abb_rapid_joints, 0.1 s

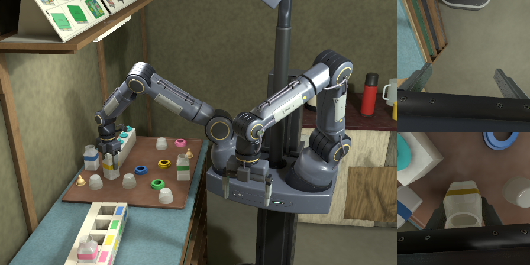R joints 67 38 -34 82 29 48 -90, 75 -694 63, 0 0 -100, 30 95 0, 54. L joints -36 34 -6 88 -15 69 38, 445 15 279, 0 0 -100, 0 100 0, 110. Torso joints 562. Base. Camera 1516 304 988, -84 -34 -41, -37 93 -1
T_ROB_R: MoveAbsJ [66.7,38.1,-34.3,81.6,29.0,47.8,-90.3], vmax, fine, tool0;
T_ROB_R: g_MoveTo 53.6;
T_ROB_L: MoveAbsJ [-35.8,34.0,-5.7,88.3,-15.0,69.1,37.5], vmax, fine, tool0;
T_ROB_L: g_MoveTo 110.0;
Set_torso [562.5];
Set_base [0.0,0.0,0.0];

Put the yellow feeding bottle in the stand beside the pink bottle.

T_ROB_R: MoveAbsJ [66.3,37.5,-34.6,81.7,28.5,48.3,-89.9], vmax, fine, tool0;
T_ROB_R: g_MoveTo 50.6;
Set_base [0.0,-0.1,0.0];
